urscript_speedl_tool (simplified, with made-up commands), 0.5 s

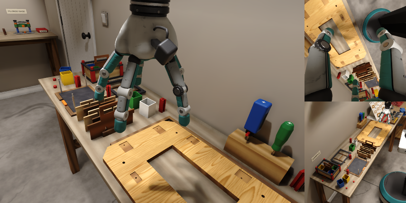R -3 172 302, 0 100 0, -76 0 65, 158, tips 0 -90 147, 85 -28 147, 53 73 147, -53 73 147, -85 -28 147. Base. Camera 484, 3 51 86, 100 -7 0

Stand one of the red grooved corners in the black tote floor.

speedl(in_tool([-0.001, -0.002, 0.001, 0.00, 0.00, 0.00]), a=5)
rq_move(0)
set_thumb([0.000, 0.000, 0.000])
set_index([0.000, 0.000, 0.000])
set_middle([0.000, 0.000, 0.000])
set_ring([0.000, 0.000, 0.000])
set_little([0.000, 0.000, 0.000])
set_base([0.092, -0.182, 0.003])
